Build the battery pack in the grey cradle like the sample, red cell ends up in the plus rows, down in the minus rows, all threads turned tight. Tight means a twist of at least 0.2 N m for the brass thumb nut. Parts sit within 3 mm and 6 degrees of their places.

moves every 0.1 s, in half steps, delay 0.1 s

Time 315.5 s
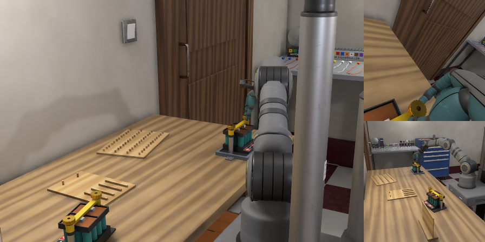C518 R553617628473596502502499600014t512520605i513557605m506538553e554565524

R500476500t500497500i500503500
R503460500t500497500i500504500
R503454500m500499502
R501454498m500499505
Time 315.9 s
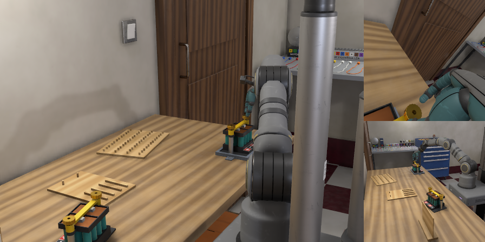C518 R553612628473596502502499600019t512517605i513560605m506538553e554565524

R500462500m500500505
R497476500m500500505
Rm500500504
Rm500499504
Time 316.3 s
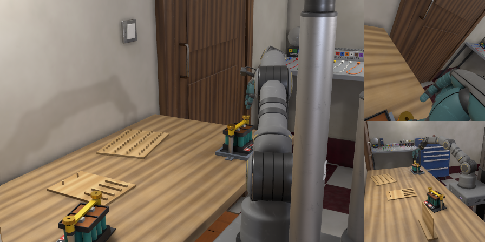C518 R554607628473596502502499600020t512517605i513561605m506537558e554565524

R500498500
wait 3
Rt500498501i500504501m499500504
Rt500489501i502513501m499503518
Rt500480500i505521501m498521536
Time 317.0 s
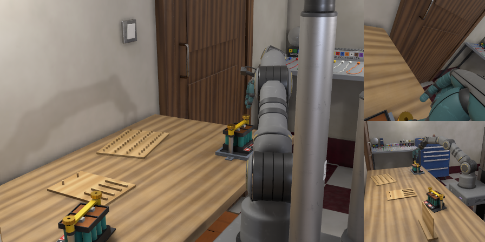C518 R554606628473596502502499600021t512516605i513562606m505536563e554565524

Rt501477498i506520499m500547538
Rt501482497i505515497m501548525
Rm502533508
Rm501516500
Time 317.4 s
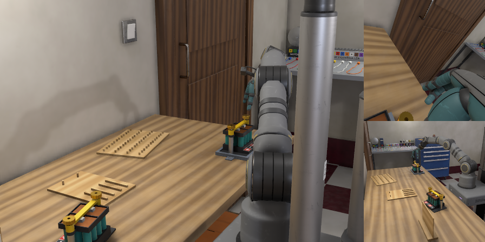C518 R554606628473596502502499600065t512496605i518583606m504564603e554565524

Ri501504499
hold
Ri501504499
hold
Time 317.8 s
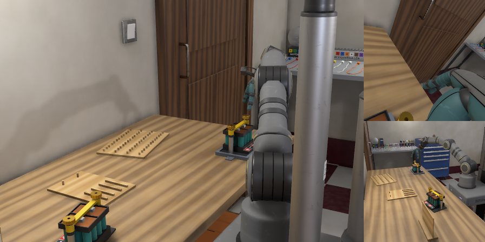C518 R554606628473596502502499600081t513490603i520587605m505589605e554565524

B499496500
B497488500
B495477501
B492467501
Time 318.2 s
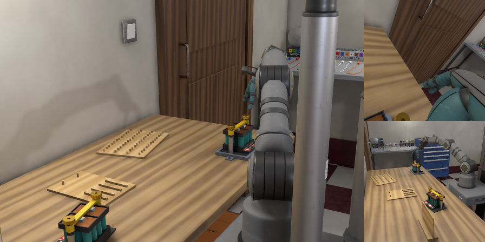C518 R555606630473596502502498600081t513490603i520588605m505589605e555565525

B490458501
B488451501
B487444502
B486438502
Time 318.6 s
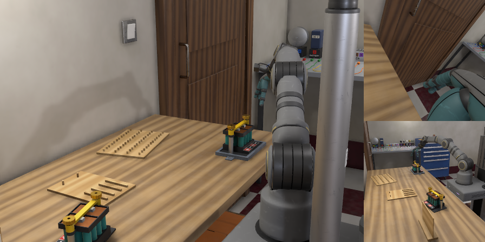C518 R566606641473596502502498600081t513490603i520588605m505589605e567565537

B485433502
B484430502
B483428503
B483428503
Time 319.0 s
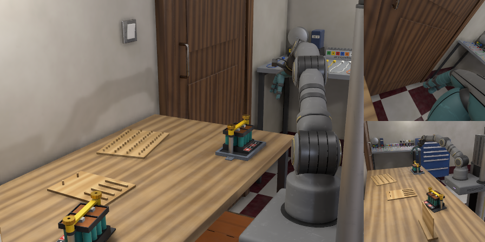C518 R586606663473596502501499600081t513490603i520588605m505589605e585565556

B484429502
B485432502
B485436502
B486442502
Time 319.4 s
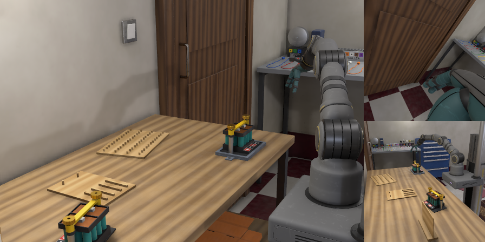C518 R604606682473596501500499600081t513490603i520588605m505589605e606565577

B488449502
B490457501
B492465501
B494475501
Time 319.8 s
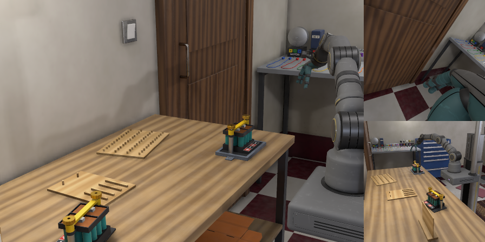C518 R620607699473596501500499600081t513490603i520588605m505589605e621565593

B497485501
hold
hold
hold
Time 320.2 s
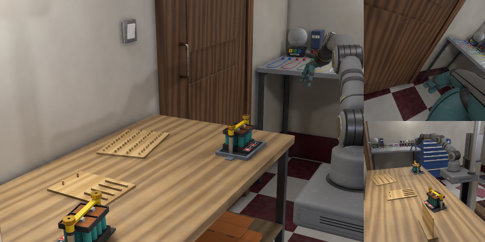C518 R623606703473596501500499600081t513490603i520588605m505589605e626565599

hold
hold
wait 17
R498510499e500510500
R498526499e500526500
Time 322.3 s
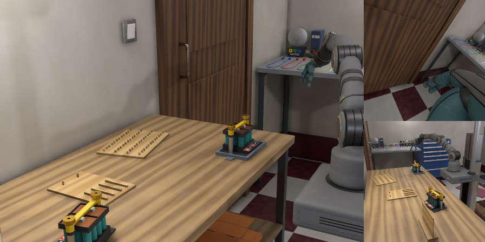C518 R623606703473596501500499600081t513490603i520588605m505589605e626565599

R498542499e500544500
R499546502e500550500
R499540502e500544500
R500526500e500528500
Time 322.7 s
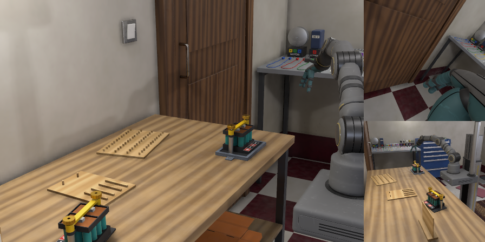C518 R623612703473596501500499600081t513490603i520588605m505589605e626571599

hold
hold
hold
hold
hold
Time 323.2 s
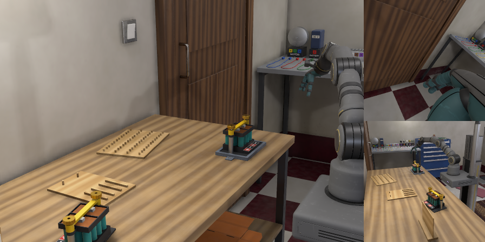C518 R623616703473596501500499600081t513490603i520588605m505589605e626574599

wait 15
R486482488501490498500t500505502i500498501m500499500
R473464476500476497500t500513502i500493501m500493500
R456440456501460496500t500517501i500488501m500488500
R442428444500446494500t500513500i500489500m500489500
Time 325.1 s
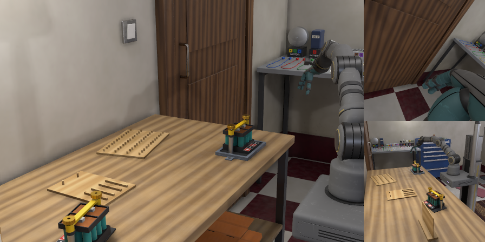C518 R621614701473596500494498600080t513494604i520586605m505587605e625573598

R433430434501438493500t500508500i500490500m500488500
R429442430501434493500t500509500i500490500m500488500
R427460425504434493500t500507500i500489500m500488500
R427474425504432493500i500490500m500489500
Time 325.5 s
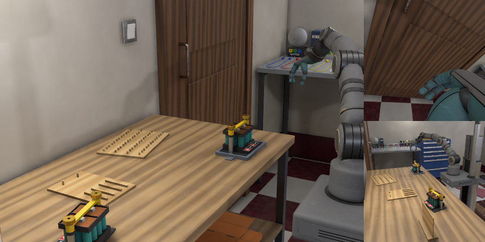C518 R609601689480598492457499590048t513510605i520570606m505570606e625568594

R427486425504432493500t500504500i500495500m500495500
R427494428502432494500i500496500m500496500
R427498428504434495500t500504500
R429500427504434495500t500501500i500497500
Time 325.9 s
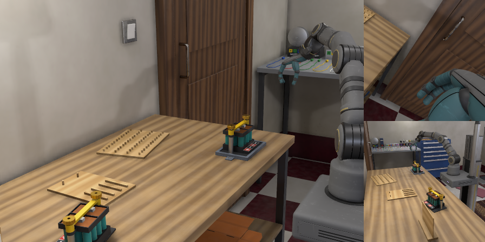C518 R599599677487599489428499569036t513514605i520563606m505563606e624563589

R429500427505434497500t500505499i500496499m500496499
R427500425505432497500t500502500i500500499m500499500
R427498425507432498500i500501500
R427500425507434498500m500502500
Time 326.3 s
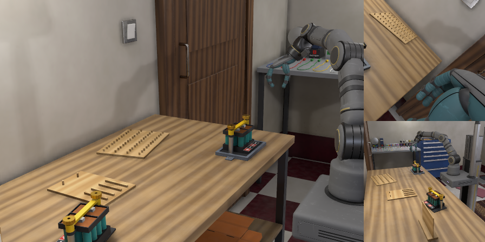C518 R585599663495599489405499530029t513518604i520559605m505560605e621560586

R429500427507434498500
R430502428507434498500
R430504428507434501500
R430508425507434501500
